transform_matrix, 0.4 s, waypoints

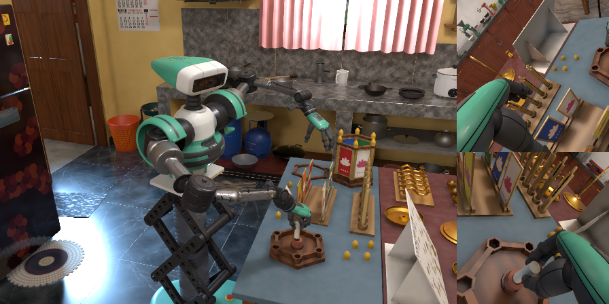R 458 66 116, -5 9 -99, 57 82 4, 12, tips 16 33 125, 21 62 127, 4 58 125, -10 40 66, -21 39 60. L 389 396 332, -1 -1 -100, -97 26 0, 96, tips 15 12 123, 21 -106 124, 4 -106 125, -13 -107 122, -28 -104 102. Base. Camera 982 -1200 1031, -51 76 -40, 84 55 -2
right matrix: -0.822 0.567 -0.051 0.458 0.562 0.823 0.088 0.066 0.092 0.043 -0.995 0.116; gripper: 0.012; thumb: 0.016 0.033 0.125; index: 0.021 0.062 0.127; middle: 0.004 0.058 0.125; ring: -0.010 0.040 0.066; little: -0.021 0.039 0.060
left matrix: -0.260 -0.966 -0.005 0.389 -0.966 0.260 -0.007 0.396 0.008 0.003 -1.000 0.332; gripper: 0.096; thumb: 0.015 0.012 0.123; index: 0.021 -0.106 0.124; middle: 0.004 -0.106 0.125; ring: -0.013 -0.107 0.122; little: -0.028 -0.104 0.102
base: 0.000 0.000 0.000

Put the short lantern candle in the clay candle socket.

right matrix: -0.823 0.566 -0.038 0.460 0.561 0.822 0.100 0.065 0.088 0.060 -0.994 0.114; gripper: 0.000; thumb: 0.015 0.045 0.121; index: 0.020 0.057 0.126; middle: 0.004 0.051 0.122; little: -0.021 0.039 0.059
